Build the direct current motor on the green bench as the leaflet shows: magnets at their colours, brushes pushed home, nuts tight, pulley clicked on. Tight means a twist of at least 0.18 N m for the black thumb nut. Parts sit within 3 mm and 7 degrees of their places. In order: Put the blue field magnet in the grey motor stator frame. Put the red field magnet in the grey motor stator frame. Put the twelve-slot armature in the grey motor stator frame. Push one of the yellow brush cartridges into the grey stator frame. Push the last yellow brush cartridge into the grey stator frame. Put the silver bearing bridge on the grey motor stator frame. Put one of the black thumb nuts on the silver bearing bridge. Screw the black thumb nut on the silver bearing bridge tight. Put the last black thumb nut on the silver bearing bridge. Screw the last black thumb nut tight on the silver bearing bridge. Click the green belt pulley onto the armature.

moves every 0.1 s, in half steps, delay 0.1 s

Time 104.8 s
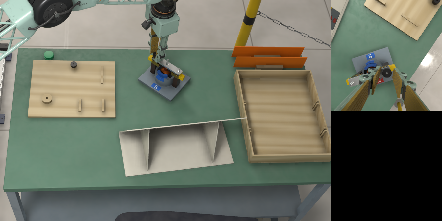C556 R530901582500600500452500588038e439775518

R500500500500418500500
R500502500500416500500
R500500500500416500500
R500498500500416500500
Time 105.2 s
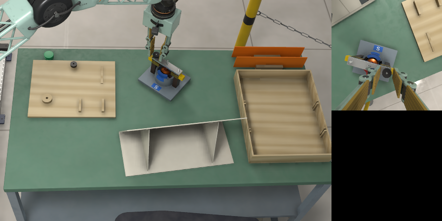C556 R530901582500600500408500539038e439775518

R500500500500416500500
R500500500500418500500
R500500500500418500500
R500500500500416500500
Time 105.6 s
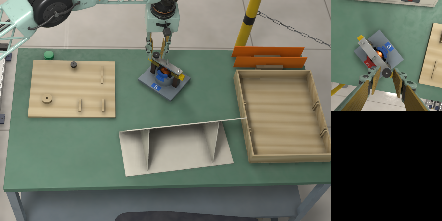C556 R530901582500600500402500480038e439775518

R500500500500416500500
R500500500500420500500
R500500500500446500500
hold
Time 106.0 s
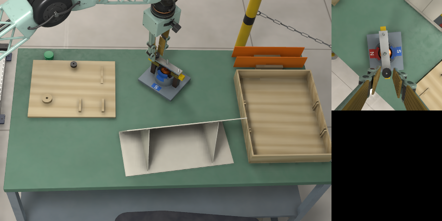C556 R530901582500600499429500429038e439775518

hold
hold
R500500500500500500478
hold
hold
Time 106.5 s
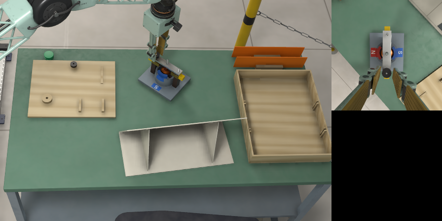C556 R530901582500600499432500427038e439775518

hold
hold
hold
R500500500500504500500
R500500500500530500500
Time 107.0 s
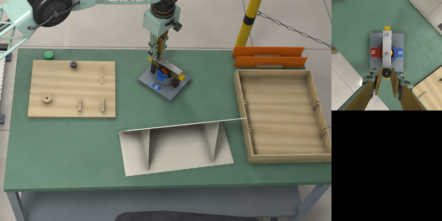C556 R530901582500600499432500427025e439775518

R500500500500562500500
R500500500500580500500
R500500500500584500500
R500500500500584500500
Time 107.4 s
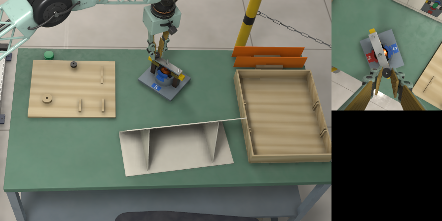C556 R530901582500600499407500463025e439775518

R500500500500584500500
R500500500500584500500
R500500500500584500500
R500500500500584500500
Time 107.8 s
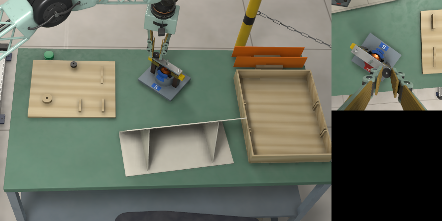C556 R529901581500600500402500522025e439775518

R500500500500584500500
R500500500500584500500
R502500501500584500500
R502500501500584500500
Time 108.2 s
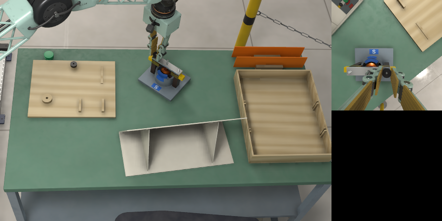C556 R529901582499600500432500574025e439775518

R502500501500584500500
R502500501500584500500
R502500501500584500500
R502500501500584500500
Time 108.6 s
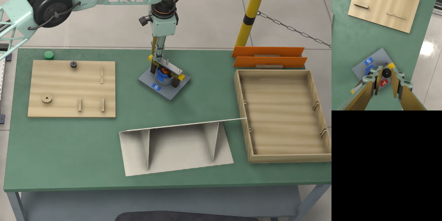C556 R529901582499600500486500599025e439775518

R502500501500584500500
R502500501500584500500
R503500499500582500500
R501500498500582500500
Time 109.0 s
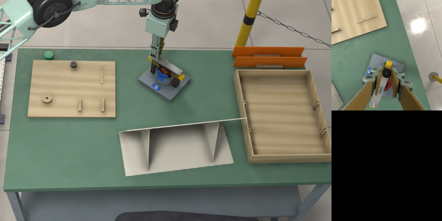C556 R529901582499600500545500589025e439775518

R501500498498584499500
R500500500498584499500
R500500500500584500500
R501500498500584500500
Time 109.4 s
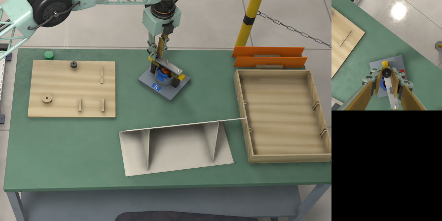C556 R529901582500600500588500548025e439775518

R501500498500584500500
R501500498500584500500
R501500498500584500500
R501500498500584500500
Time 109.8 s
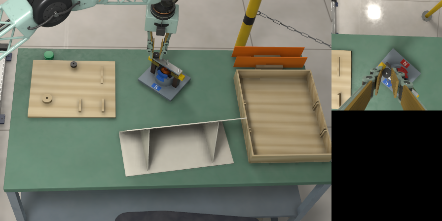C556 R530901582500600501600500497025e439775518

R501500498500584500500
R500500500500582500500
R500500500498560499500
hold
